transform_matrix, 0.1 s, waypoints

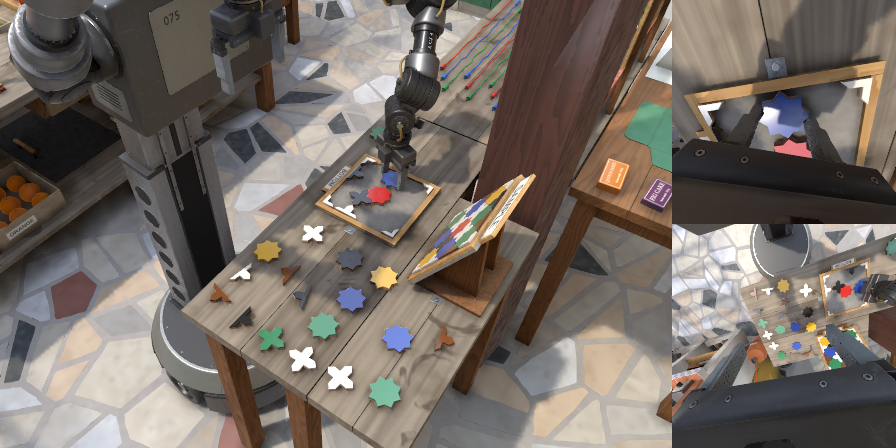R 313 -46 1332, 0 0 -100, 0 100 0, 110. L 368 341 827, -1 0 -100, 95 -32 -1, 60. Base. Camera 944 -603 1879, -42 51 -75, 78 63 0
right matrix: -1.000 0.000 -0.001 0.313 0.000 1.000 0.000 -0.046 0.001 0.000 -1.000 1.332; gripper: 0.110
left matrix: 0.319 0.948 -0.005 0.368 0.948 -0.319 0.002 0.341 0.000 -0.006 -1.000 0.827; gripper: 0.060
base: 0.000 0.000 0.000

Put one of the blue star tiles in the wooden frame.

left matrix: 0.311 0.951 0.000 0.369 0.951 -0.311 -0.005 0.342 -0.004 0.002 -1.000 0.828; gripper: 0.066
